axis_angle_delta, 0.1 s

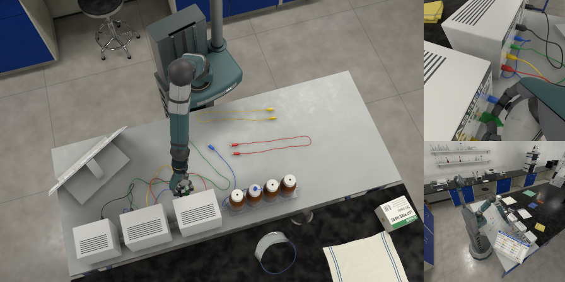R 461 -287 98, 58 29 -76, -23 -84 -49, 3, tips 17 33 107, 19 58 108, 6 45 62. Base. Camera 1039 -443 1943, -37 18 -91, 51 86 -3

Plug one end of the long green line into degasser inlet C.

position: 0.1 -0.1 0.0; rotation: -0.96 0.07 -0.26 0.1; gripper: 0.0; thumb: 0.1 1.2 -0.7; index: 0.1 -1.1 -0.6; middle: 0.0 0.0 0.0
base: 0.0 0.0 0.0
